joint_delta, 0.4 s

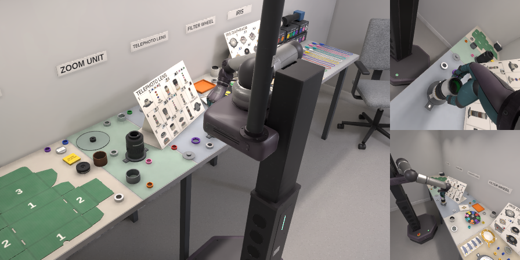R joints 79 96 62 77 128 -74 64, 397 -241 116, 0 1 -100, -18 98 1, 45, tips 15 16 124, 24 76 125, 6 76 125, -10 40 63, -21 39 57. Torso joints 911. Base. Camera -536 944 1056, 55 -61 -57, -72 -69 3

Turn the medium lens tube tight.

R567493492563518627648485t502530493i498486498m500484496r500500496l500501497 B500500500
